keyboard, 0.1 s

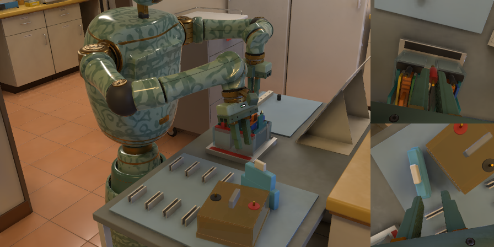R 135 535 981, 15 97 -19, -78 -1 -63, 27. L 223 543 1360, 0 100 1, 81 1 -58, 11. Base. Camera 725, -2 43 90, 100 5 0

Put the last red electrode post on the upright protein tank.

L> a7 r5 s24 x11
